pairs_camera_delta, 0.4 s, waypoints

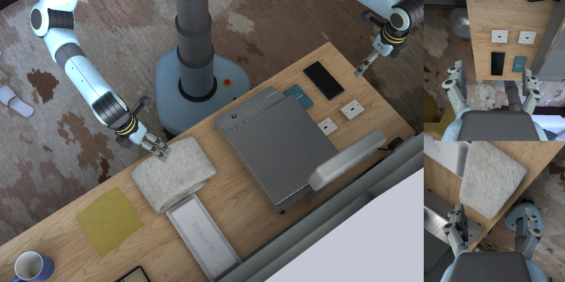R -184 28 1202, 31 47 83, -86 -24 46, 104. L 475 -225 1198, 0 37 93, -82 53 -21, 104. Camera 1262, 0 -37 -93

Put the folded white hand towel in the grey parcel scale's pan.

R: position x=+1 y=+21 z=+54 rotation rx=-0.3 ry=-0.3 rz=+0.1
